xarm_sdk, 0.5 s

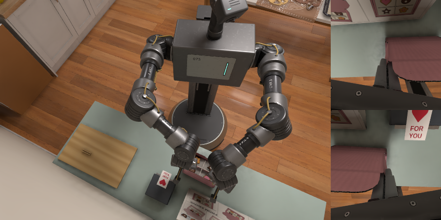R 566 -62 149, -8 1 -100, -2 -100 -1, 1. L 616 103 148, -7 4 -100, -54 -84 0, 1. Base. Camera 768 -51 1181, -42 -13 -90, -16 98 -7
right.set_servo_cartesian([565.6, -62.0, 148.5, -179.4, 4.5, -1.0])
right.set_gripper_position(8)
left.set_servo_cartesian([615.9, 102.7, 148.4, 179.9, 4.7, -32.9])
left.set_gripper_position(9)
base.move(0.0, 0.0, 0.0)

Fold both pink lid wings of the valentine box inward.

right.set_servo_cartesian([558.8, -52.0, 145.2, -179.3, 0.2, -21.1])
right.set_gripper_position(6)
left.set_servo_cartesian([604.8, 98.1, 145.1, 179.8, 0.5, -12.8])
left.set_gripper_position(5)
